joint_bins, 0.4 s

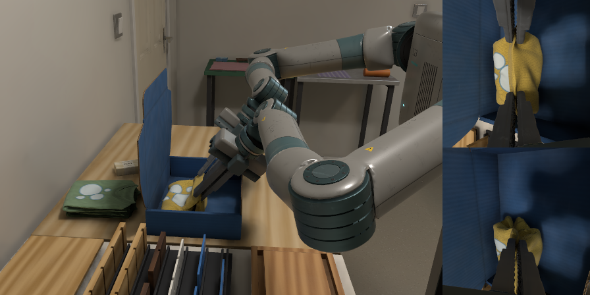R joints 75 25 -90 120 -144 82 12, 622 -5 87, 60 19 -78, -80 14 -58, 5. L joints 71 38 -86 125 37 -79 4, 621 98 86, 60 -19 -78, -80 -14 -58, 5. Torso joints 701. Base. Camera 540 980 557, 4 -93 -37, -100 -5 3

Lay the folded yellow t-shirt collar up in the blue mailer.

126 128 123 136 119 132 136 8 122 129 126 136 117 125 134 0 128 128 128 128
